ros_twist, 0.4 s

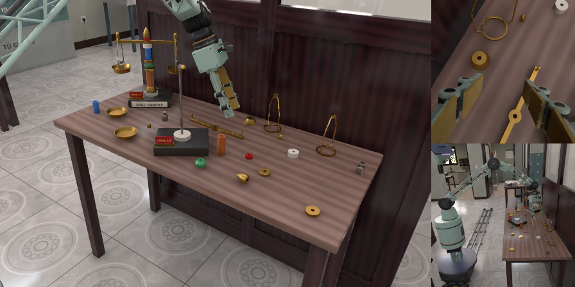R 985 -207 844, 4 -41 -91, -99 -15 2, 74. Base. Camera -106 -638 1365, 79 35 -50, 42 -91 2

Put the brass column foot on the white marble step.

twist: {linear: {x: 0.134, y: -0.112, z: -0.020}, angular: {x: 0.00, y: 0.01, z: 0.43}}
gripper: {position: 0.074}
cmd_vel: {linear: {x: 0.000, y: 0.000}, angular: {z: 0.000}}
